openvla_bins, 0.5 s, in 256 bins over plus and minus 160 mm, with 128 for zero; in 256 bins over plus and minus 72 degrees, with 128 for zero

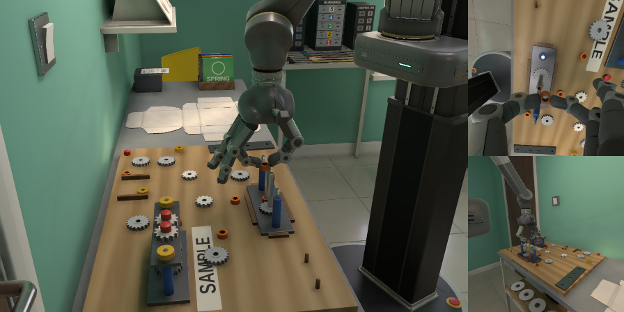R 64 17 940, 0 90 43, -98 9 -19, 14, tips 0 -21 158, 30 95 176, 0 16 160, -30 104 173. Base. Camera 555, 0 -90 -43

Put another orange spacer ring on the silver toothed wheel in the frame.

140 131 121 128 128 128 0 128 128 128 128 128 128 128 128 128 128 128 128 128 128 128
